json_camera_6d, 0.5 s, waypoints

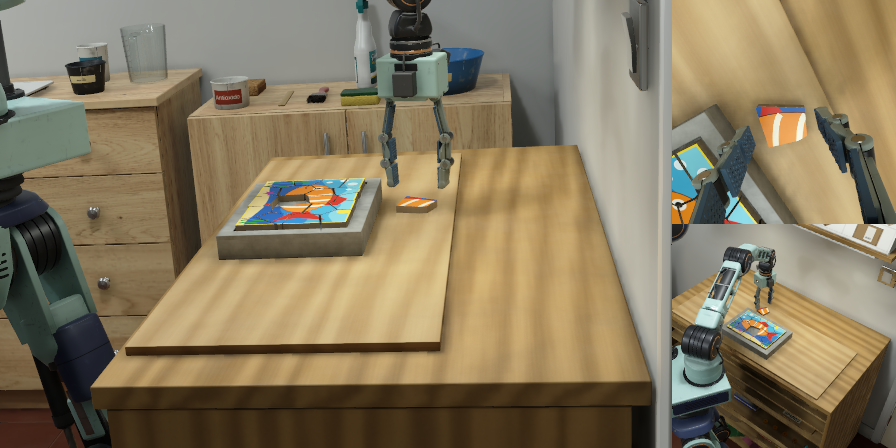R 126 -78 1702, 7 95 29, 93 4 -36, 68. Base. Camera 491, -7 -95 -29
{"arm": {"position": [0.126, -0.078, 1.702], "rotation": [0.359, -0.295, 0.885, 0.931, 0.040, -0.364], "gripper": 0.068}, "base": [0.000, 0.000, 0.000]}

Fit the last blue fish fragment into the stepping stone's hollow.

{"arm": {"position": [0.127, -0.054, 1.709], "rotation": [0.360, -0.296, 0.885, 0.930, 0.039, -0.365], "gripper": 0.068}, "base": [0.000, 0.000, 0.000]}
